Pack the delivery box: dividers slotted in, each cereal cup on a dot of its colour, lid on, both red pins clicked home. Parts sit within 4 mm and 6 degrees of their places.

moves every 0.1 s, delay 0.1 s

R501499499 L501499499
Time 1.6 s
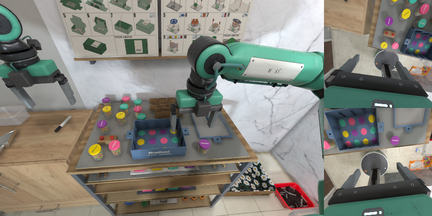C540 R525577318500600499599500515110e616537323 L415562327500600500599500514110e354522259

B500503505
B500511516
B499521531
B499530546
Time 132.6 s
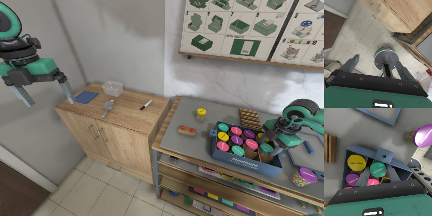C540 R615624330500600500518500402052e663560251 L415561328500600500599500514110e354522259

hold
hold
hold
R500490499
R500481498
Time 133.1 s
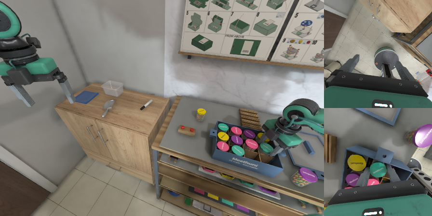C540 R615623330500600500518500402052e662560250 L415560328500600500599500514110e354522259

R502474496500502500500
R505472492500505500500
R512481482500511500500e501503480 Le500500501
R520494472500518500511e499506466
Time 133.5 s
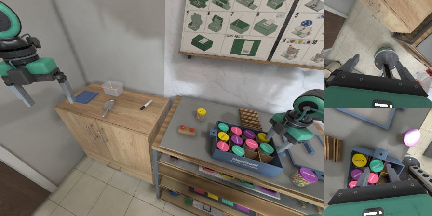C540 R618613326500600500510500400052e663560244 L415560328500600500599500514110e354522259

R526503465500523500500
R528506461500525500500
R527507462500525500500
R525507467500523500500e492502457
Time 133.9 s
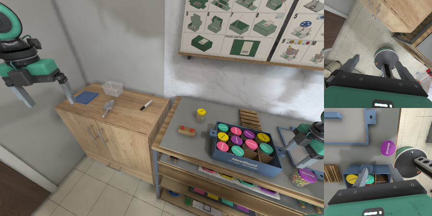C540 R630616311500600500474500404063e661562223 L415561328500600500599500514110e354522260

R517508476500516500500e493502471
R509507486500509500500e496501484
R504504494e498502495
R501501498e500500500
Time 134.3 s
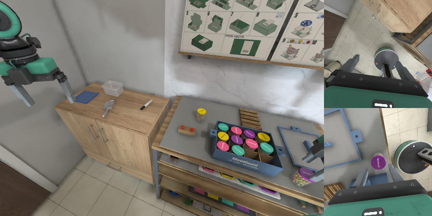C540 R635618304500600500458500409063e659563214 L415560328500600500599500514110e354522260

Re500498503
hold
hold
hold
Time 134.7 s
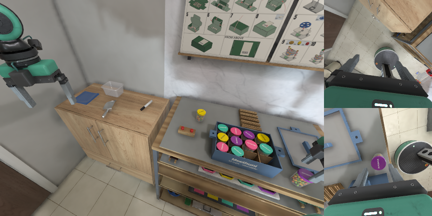C540 R635619304500600500458500409063e659564214 L415562328500600500599500514110e354522260

hold
R499506497
R498513496
R499515497
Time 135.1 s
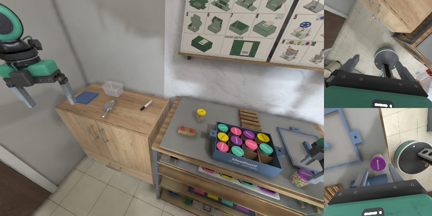C540 R635622303500600500458500409063e659563214 L415562328500600500599500514110e354522260

R500514498500500500481
R500508499
R499502499
hold
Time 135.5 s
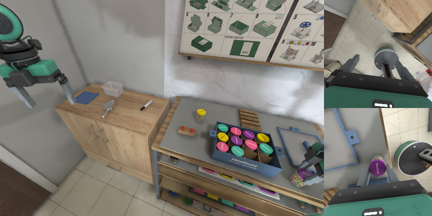C540 R635626303500600500458500409047e659563214 L415562328500600500599500514110e354522260

R499498499
R499491499500501500500e500504501
R497481500500502500496e501503501
R491468503500507500500e502502508
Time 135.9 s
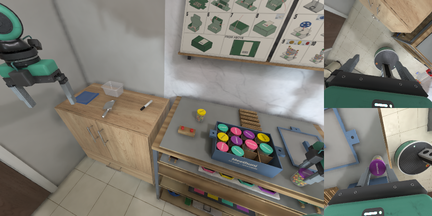C540 R634621303500600500457500410046e659562214 L415560328500600500599500515110e354522260

R484459507500512500500e504503517
R478458511500517500500
R474463513500522500500
R470474516500525500500
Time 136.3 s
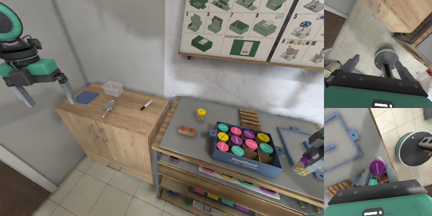C540 R626605308500600500436500423045e661563223 L415561328500600500599500514110e354522260

R468486517500527500500
R468496517500527500500
R470501515500525500500
R479505511500518501500
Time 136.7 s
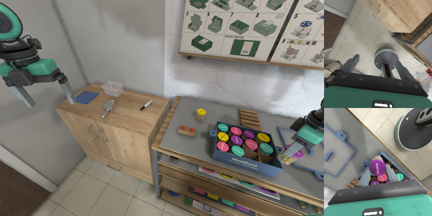C540 R612602315501600500411501454045e663561239 L415561328500600500599500514110e354522259

R488507506500510501500
R495504501500505500500
R498501499
hold
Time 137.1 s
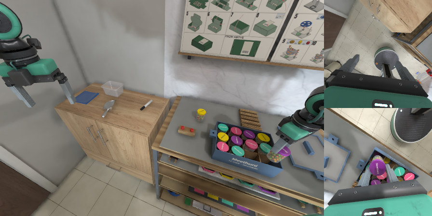C540 R609605317500600499407500463045e663560243 L415561328500600500599500514110e354522259

hold
hold
R500507500501499500500
R499517501500498500500
R499526501
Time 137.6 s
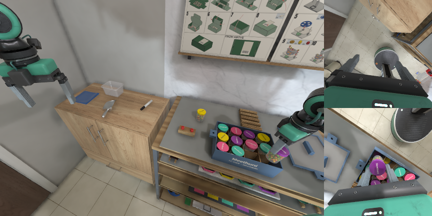C540 R609608318500600499408500462045e663560243 L415561328500600500599500514110e354522259

R499531501e500502501 Le500501501
R500528499
R500522499501500500500
R500516497
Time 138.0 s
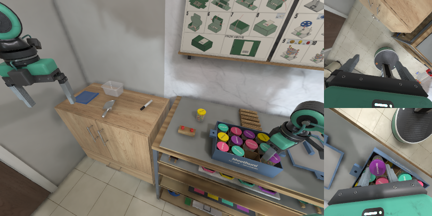C540 R609621318500600499408500461045e663560243 L415561328500600500599500514110e354522259

R501511497
R501507497
R500504499
hold
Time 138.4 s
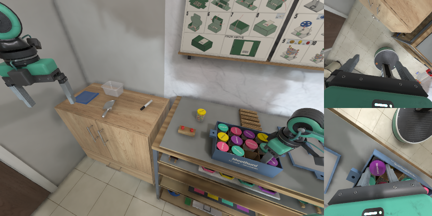C540 R609625317500600500408500462045e663560243 L415561328500600500599500514110e354522259

R499499499500500500510
R499499499500500500506
hold
hold
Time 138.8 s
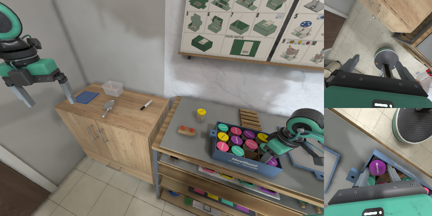C540 R609625317500600499408500461052e663560243 L415561328500600500599500514110e354522260

hold
hold
hold
hold
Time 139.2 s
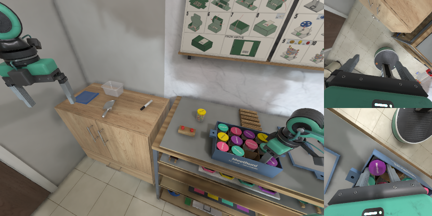C540 R609625317500600499408500461052e663560243 L415561328500600500599500514110e354522260

hold
hold
hold
hold
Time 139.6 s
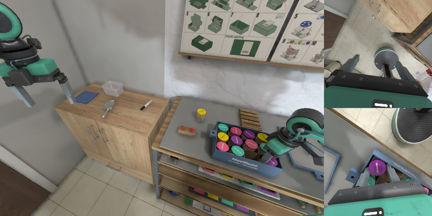C540 R609625317500600499408500462052e663560243 L415561328500600500599500514110e354522260

hold
hold
hold
R501489499
R500478500
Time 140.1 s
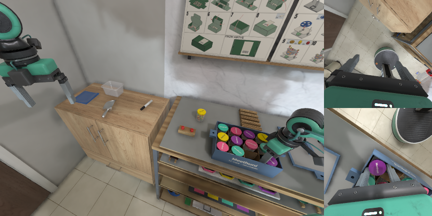C540 R609623317500600499408500462051e663560242 L415561328500600500599500514110e354522259

R496471504
R491470511500499500511
R482481525
R474494537
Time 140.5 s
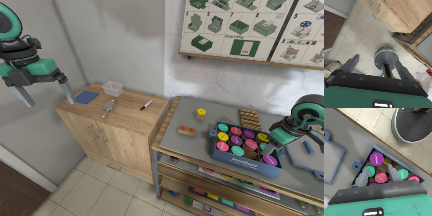C540 R605612324500600500408500461062e662560251 L415561328500600500599500514110e354522260

R470501543
R469502544501499500500
R469502543e482497557 Le500501501
R469502543
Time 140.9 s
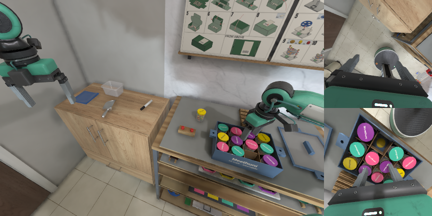C540 R592614342500600499408499460062e657560276 L415561328500600500599500514110e354522259

R469500544501499499500
R469502543
R469502544
R469502544501499500500
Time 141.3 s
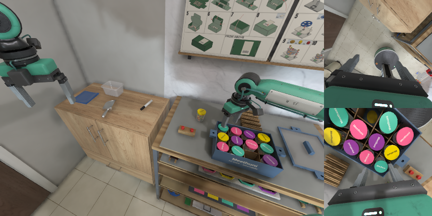C540 R578615362501600499409500459062e645559298 L415561328500600500599500514110e354522259

R470501543e467497541
R470501543
R470501543501499500500
R472503540
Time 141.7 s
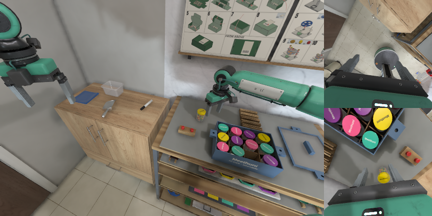C540 R564616381501600499409500458062e630559316 L415561327500600500599500514110e354522259

R479505531
R487506519
R495504508
hold
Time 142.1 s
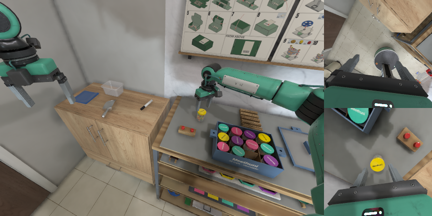C540 R557618391501600499409500458062e621560323 L415561327500600500599500514110e354522259

hold
hold
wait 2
R500499499
R500503499
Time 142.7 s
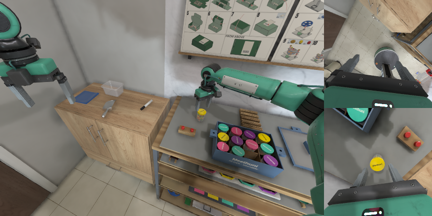C540 R558618391500600500409500458062e621560323 L415561327500600500599500514110e354522259

R501511499
R501516498
R501516498
R500512499
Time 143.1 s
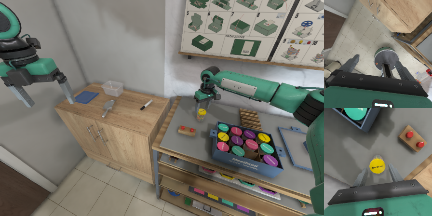C540 R558624391500600500409500458062e621563322 L415561327500600500599500514110e354522259

hold
hold
R501498499500499500481
hold
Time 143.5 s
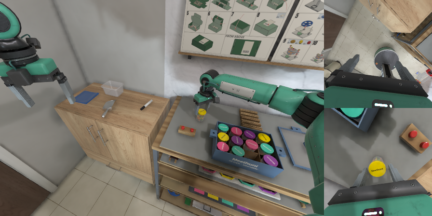C540 R558626391500600500409500458061e621563323 L415561327500600500599500514110e354522259

hold
R500499499
R500498499
R500489497
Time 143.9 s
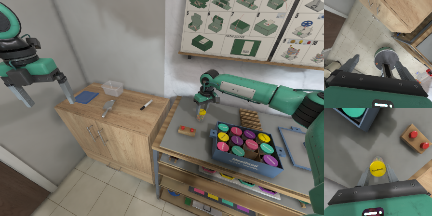C540 R558626391500600500410500457046e621563323 L415561327500600500599500514110e354522259

R502478494500501500496
R507468485
R513461475500501501500
R517459468500502501500
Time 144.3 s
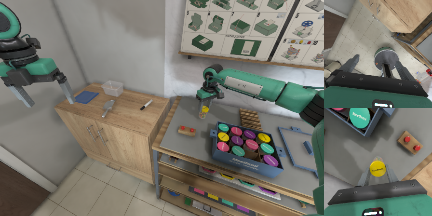C540 R561613385500600500409500458045e626559318 L415561327500600500599500514110e354522259

R519463464500503500500e525486477
R521474459500503500500e527490473
R523485454499503500500e529496468
R525495451499503500500e529500464
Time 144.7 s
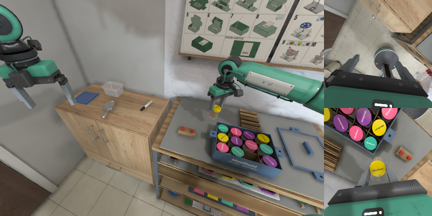C540 R570603368500600501407500462045e639555306 L415562327500600500599500514110e354523259

R526499451499503500500 Le502500501
R526500450499503500500
R526500450499503500500
R526501450499503500500
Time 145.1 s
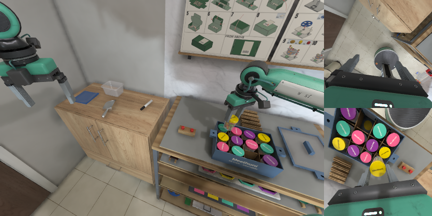C540 R581602347500600501406500466045e652556287 L415561328500600500599500514110e354522259

R526501451499503500500
R525501451499503500500
R524502453499502500500
R518505464499502500500
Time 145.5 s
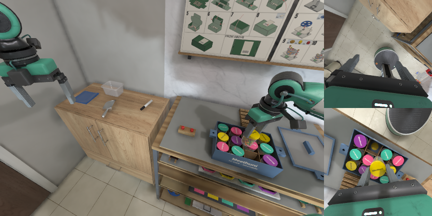C540 R591602329500600500405500470045e659558270 L415561328500600500599500514110e354522259

R511507478
R504505490
R501502497
hold
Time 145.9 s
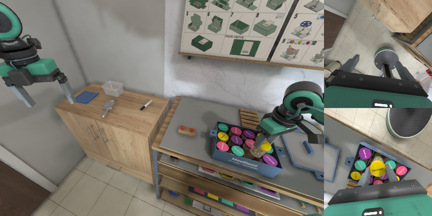C540 R596605321500600499404500471045e662560257 L415561328500600500599500514110e354522259

hold
hold
R500508500
R501518501
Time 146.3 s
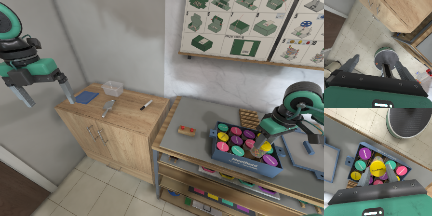C540 R596606321500600499404500471045e662560257 L415561328500600500599500514110e354522259

R501527501501501500500
R500531500
R500527499
R500520499
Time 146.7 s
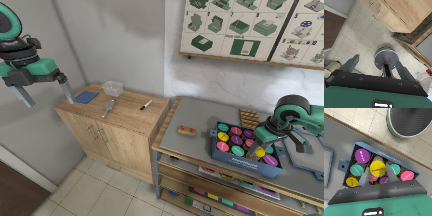C540 R596619322500600500404500472045e662560256 L415561328500600500599500514110e354522259

R500513498
R499508497
R499505498
R500504499
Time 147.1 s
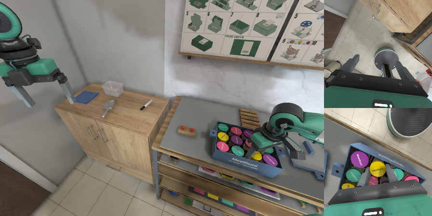C540 R596623321500600500404500472045e662560256 L415561328500600500599500514110e354522259

R500504500
R500503500
R499501499
R500501499500500500510
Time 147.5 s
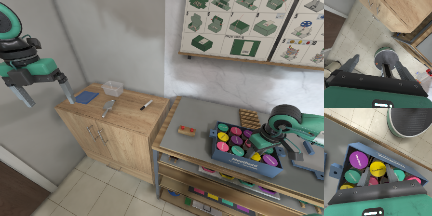C540 R596625322500600500404501472045e662560257 L415561328500600500599500514110e354522259

R500501499500500500506
hold
R499499498
hold
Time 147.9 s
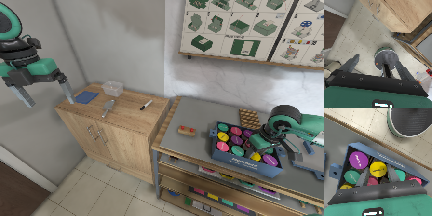C540 R596625322500600500404500472051e662561257 L415561328500600500599500514110e354522259

hold
hold
R500489499
R500478500
R505471501500501500500
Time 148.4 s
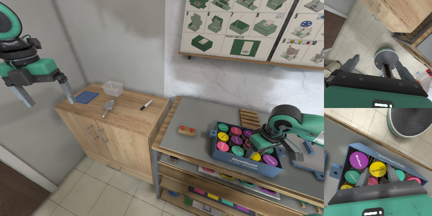C540 R596622322500600500404500472051e662560256 L415561328500600500599500514110e354522259

R513470502500503500483
R528481504500506500500
R542494508500509500500
R551501510500512500500e501504479 Le500500501
